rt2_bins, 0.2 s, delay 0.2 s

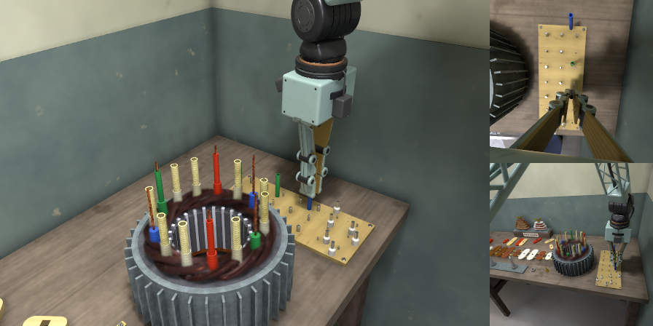R 799 -315 76, 0 0 -100, -9 -100 0, 9. Camera 467 335 565, 52 -67 -52, -79 -61 -1

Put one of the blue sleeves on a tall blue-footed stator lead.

0 128 128 140 128 128 128 246
